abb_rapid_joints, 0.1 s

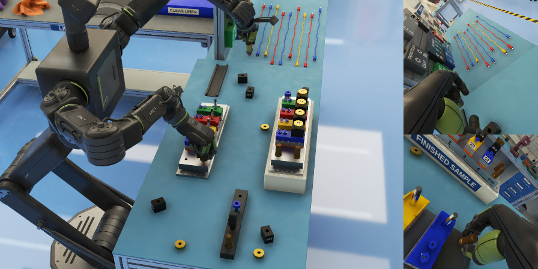R joints 111 46 -109 131 60 -77 90, 434 -146 58, 2 -3 -100, 100 -1 2, 9, tips 16 34 125, 24 59 125, 7 59 126, -10 43 56, -22 41 51. L joints 130 42 -134 90 87 -98 123, 508 388 131, 0 3 -100, -3 -100 -3, 24, tips 17 -20 106, 16 -74 107, 7 -44 74, -10 -40 66, -21 -39 60. Torso joints 334. Base. Camera 722 -1368 1122, -18 77 -62, 98 21 -3
T_ROB_R: MoveAbsJ [110.9,46.4,-108.9,130.7,59.7,-76.8,89.8], vmax, fine, tool0;
T_ROB_R: g_MoveTo 9.4;
T_ROB_R: Set_thumb [15.8,34.2,124.6];
T_ROB_R: Set_index [24.2,58.8,125.4];
T_ROB_R: Set_middle [6.7,58.5,126.0];
T_ROB_R: Set_ring [-10.4,43.2,55.7];
T_ROB_R: Set_little [-21.8,41.4,50.8];
T_ROB_L: MoveAbsJ [129.8,42.1,-133.6,89.7,86.5,-98.5,122.6], vmax, fine, tool0;
T_ROB_L: g_MoveTo 24.3;
T_ROB_L: Set_thumb [16.7,-19.7,106.1];
T_ROB_L: Set_index [16.4,-74.1,107.3];
T_ROB_L: Set_middle [6.6,-43.8,74.2];
T_ROB_L: Set_ring [-9.7,-40.3,65.7];
T_ROB_L: Set_little [-21.4,-39.3,59.8];
Set_torso [334.2];
Set_base [0.0,0.0,0.0];

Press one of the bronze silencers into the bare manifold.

T_ROB_R: MoveAbsJ [110.1,46.4,-109.3,130.7,58.6,-76.5,90.2], vmax, fine, tool0;
T_ROB_R: g_MoveTo 0.0;
T_ROB_R: Set_thumb [16.0,47.9,120.4];
T_ROB_R: Set_index [22.1,52.0,122.5];
T_ROB_R: Set_middle [6.1,49.6,122.0];
T_ROB_R: Set_ring [-10.6,42.8,55.8];
T_ROB_R: Set_little [-21.3,41.4,50.7];
T_ROB_L: Set_thumb [16.8,-19.7,106.1];
T_ROB_L: Set_index [16.3,-74.0,107.3];
T_ROB_L: Set_middle [6.6,-43.8,73.7];
T_ROB_L: Set_ring [-9.8,-40.3,65.5];
T_ROB_L: Set_little [-21.0,-39.4,59.2];
